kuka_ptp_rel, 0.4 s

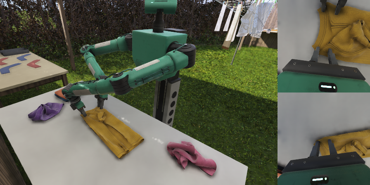R joints 71 47 -108 124 -134 68 85, 445 -171 817, 23 6 -97, -7 100 4, 30. L joints 74 -13 -103 45 97 -81 -117, 577 -159 818, -25 2 -97, -7 100 4, 30. Torso joints 684. Base. Camera 802 706 1461, -56 -66 -49, -77 63 3

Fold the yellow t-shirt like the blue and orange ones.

R: PTP_REL {A1 -0.19, A2 -1.07, A3 0.18, A4 -0.16, A5 -0.30, A6 0.81, A7 0.64}
R: GRIP(13.1)
L: PTP_REL {A1 0.17, A2 1.39, A3 0.10, A4 2.03, A5 -0.26, A6 0.36, A7 0.60}
L: GRIP(13.1)
